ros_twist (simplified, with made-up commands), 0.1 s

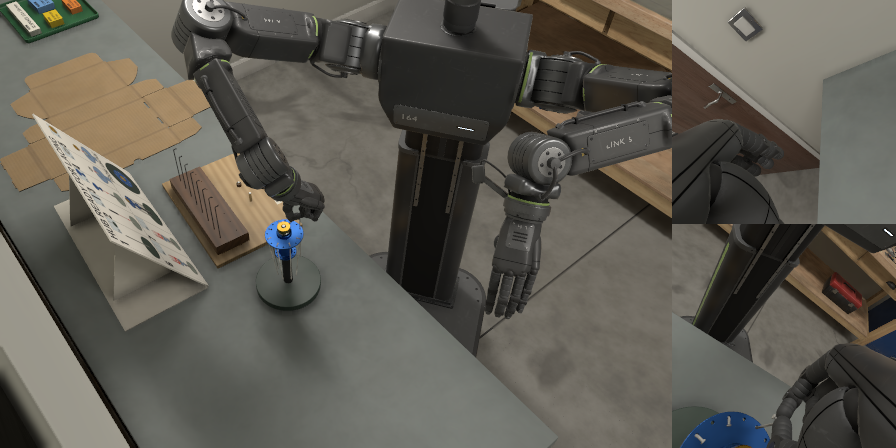R 394 -214 202, 12 -11 -99, -69 71 -16, 0, tips 14 34 91, 16 44 91, 6 38 53, -9 36 47, -19 35 43. L 546 159 347, 0 0 -100, -100 0 0, 81, tips 13 10 103, 18 -89 104, 3 -90 105, -11 -90 102, -24 -88 86. Base. Camera 1169 86 1155, -62 -18 -76, -29 96 0

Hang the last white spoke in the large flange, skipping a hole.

right_twist: {linear: {x: 0.002, y: 0.009, z: -0.006}, angular: {x: 0.00, y: -0.09, z: 1.45}}
right_gripper: {position: 0.000}
right_thumb: {thumb_x: 0.000, thumb_y: 0.000, thumb_z: 0.000}
right_index: {index_x: -0.001, index_y: 0.000, index_z: -0.010}
right_middle: {middle_x: 0.000, middle_y: 0.000, middle_z: 0.000}
right_ring: {ring_x: 0.000, ring_y: 0.000, ring_z: 0.000}
right_little: {little_x: 0.000, little_y: 0.000, little_z: 0.000}
left_twist: {linear: {x: 0.000, y: 0.000, z: 0.000}, angular: {x: 0.00, y: 0.00, z: 0.00}}
left_gripper: {position: 0.081}
left_thumb: {thumb_x: 0.000, thumb_y: 0.000, thumb_z: 0.000}
left_index: {index_x: 0.000, index_y: 0.000, index_z: 0.000}
left_middle: {middle_x: 0.000, middle_y: 0.000, middle_z: 0.000}
left_ring: {ring_x: 0.000, ring_y: 0.000, ring_z: 0.000}
left_little: {little_x: 0.000, little_y: 0.000, little_z: 0.000}
cmd_vel: {linear: {x: 0.000, y: 0.000}, angular: {z: 0.00}}
